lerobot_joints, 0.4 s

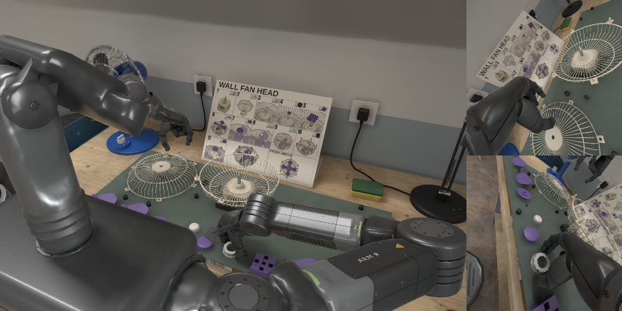R joints 83 45 -103 128 47 -51 48, 357 -56 34, 0 0 -100, 65 76 0, 57, tips 15 11 124, 24 83 125, 6 83 125, -10 40 66, -22 39 60. L joints 102 51 -99 90 98 -53 -1, 551 211 172, 0 0 -100, -77 64 0, 32, tips 15 -14 124, 15 -79 125, 6 -43 74, -10 -40 66, -21 -39 59. Torso joints 347. Base. Camera -187 -304 714, 76 34 -55, 40 -92 -1
{"right_j1.pos": 83.2, "right_j2.pos": 44.7, "right_j3.pos": -102.9, "right_j4.pos": 128.1, "right_j5.pos": 47.4, "right_j6.pos": -50.9, "right_j7.pos": 47.6, "right_grip.pos": 59, "right_thumb_x.pos": 15.1, "right_thumb_y.pos": 11.0, "right_thumb_z.pos": 124.1, "right_index_x.pos": 23.6, "right_index_y.pos": 82.6, "right_index_z.pos": 125.4, "right_middle_x.pos": 6.3, "right_middle_y.pos": 82.8, "right_middle_z.pos": 125.0, "right_ring_x.pos": -9.8, "right_ring_y.pos": 40.0, "right_ring_z.pos": 66.3, "right_little_x.pos": -21.5, "right_little_y.pos": 39.1, "right_little_z.pos": 59.9, "left_j1.pos": 101.5, "left_j2.pos": 50.7, "left_j3.pos": -98.8, "left_j4.pos": 90.3, "left_j5.pos": 97.8, "left_j6.pos": -52.7, "left_j7.pos": -1.4, "left_grip.pos": 33, "left_thumb_x.pos": 15.2, "left_thumb_y.pos": -14.1, "left_thumb_z.pos": 124.3, "left_index_x.pos": 15.1, "left_index_y.pos": -78.8, "left_index_z.pos": 125.3, "left_middle_x.pos": 6.3, "left_middle_y.pos": -43.2, "left_middle_z.pos": 74.4, "left_ring_x.pos": -9.8, "left_ring_y.pos": -39.9, "left_ring_z.pos": 66.2, "left_little_x.pos": -21.0, "left_little_y.pos": -39.2, "left_little_z.pos": 59.5, "t1.pos": 346.7, "forward.pos": 0.0, "left.pos": 0.0, "turn_left.pos": 0.0}

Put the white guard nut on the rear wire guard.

{"right_j1.pos": 83.2, "right_j2.pos": 44.7, "right_j3.pos": -103.0, "right_j4.pos": 128.1, "right_j5.pos": 47.4, "right_j6.pos": -50.9, "right_j7.pos": 47.7, "right_grip.pos": 46, "right_thumb_x.pos": 15.1, "right_thumb_y.pos": 18.2, "right_thumb_z.pos": 124.2, "right_index_x.pos": 23.6, "right_index_y.pos": 76.1, "right_index_z.pos": 125.4, "right_middle_x.pos": 6.3, "right_middle_y.pos": 76.0, "right_middle_z.pos": 125.0, "right_ring_x.pos": -9.9, "right_ring_y.pos": 40.1, "right_ring_z.pos": 65.8, "right_little_x.pos": -21.2, "right_little_y.pos": 39.1, "right_little_z.pos": 59.6, "left_j1.pos": 101.5, "left_j2.pos": 50.7, "left_j3.pos": -98.8, "left_j4.pos": 90.2, "left_j5.pos": 97.8, "left_j6.pos": -52.7, "left_j7.pos": -1.4, "left_grip.pos": 33, "left_thumb_x.pos": 15.4, "left_thumb_y.pos": -14.1, "left_thumb_z.pos": 124.2, "left_index_x.pos": 15.3, "left_index_y.pos": -78.4, "left_index_z.pos": 126.1, "left_middle_x.pos": 6.3, "left_middle_y.pos": -43.1, "left_middle_z.pos": 74.4, "left_ring_x.pos": -9.9, "left_ring_y.pos": -39.9, "left_ring_z.pos": 66.2, "left_little_x.pos": -20.7, "left_little_y.pos": -39.2, "left_little_z.pos": 59.5, "t1.pos": 346.7, "forward.pos": 0.0, "left.pos": -0.1, "turn_left.pos": 0.0}
